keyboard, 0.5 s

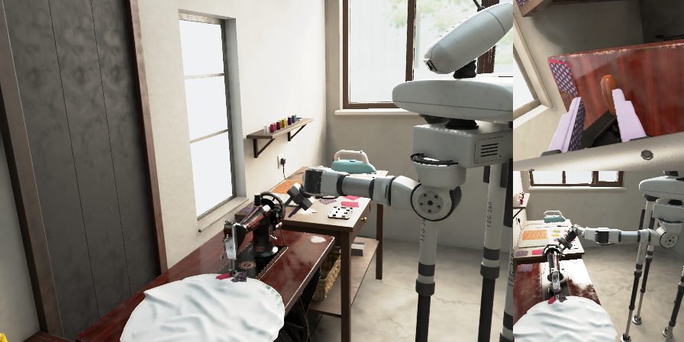R 99 604 1709, -61 74 29, 67 67 -32, 33. Camera 1467, -1 24 97, 100 5 0

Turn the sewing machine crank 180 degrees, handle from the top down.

> d21 r44 w5
